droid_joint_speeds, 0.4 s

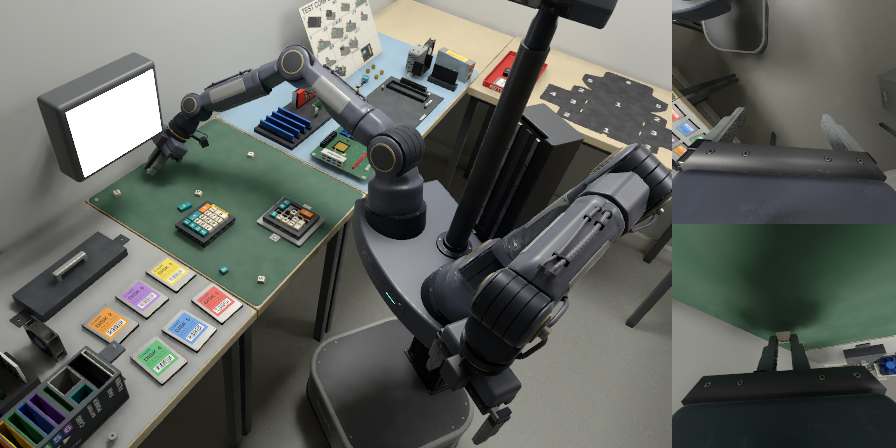R joints 63 60 33 57 -2 31 -69, 587 -604 31, 67 9 -73, -14 99 -1, 17. L joints 16 -5 -3 92 -19 87 -19, 327 411 358, 0 0 -100, 0 100 0, 110. Torso joints 549. Base. Camera 707 623 1054, -37 -60 -71, -90 42 11

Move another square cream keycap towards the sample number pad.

[0.53, -0.20, 0.23, 0.59, 0.07, -0.17, -0.30, 0.88, 0.00, 0.01, 0.00, 0.00, 0.00, 0.00, 0.00, 0.00, 0.000, 0.000, 0.000, 0.000]
